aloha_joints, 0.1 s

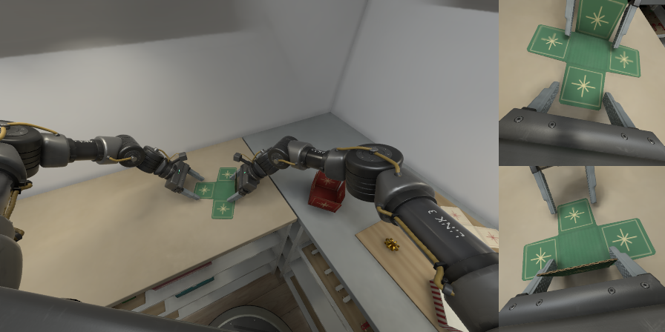R joints 77 -3 -107 56 -34 22 -120, 566 145 817, -8 66 -74, 99 12 0, 99. L joints 85 49 -123 86 -22 28 -127, 551 278 816, 9 -66 -74, -99 -13 0, 82. Torso joints 726. Base. Camera 128 11 1422, 68 10 -73, 14 -99 0
[1.492, 0.863, -2.141, 1.501, -0.378, 0.487, -2.221, 0.75, 1.343, -0.054, -1.868, 0.983, -0.590, 0.378, -2.088, 0.90, 0.726, 0.000, 0.000, 0.000]

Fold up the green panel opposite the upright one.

[1.491, 0.860, -2.141, 1.497, -0.379, 0.490, -2.219, 0.60, 1.340, -0.060, -1.873, 0.968, -0.594, 0.386, -2.089, 0.90, 0.725, 0.000, 0.000, 0.000]
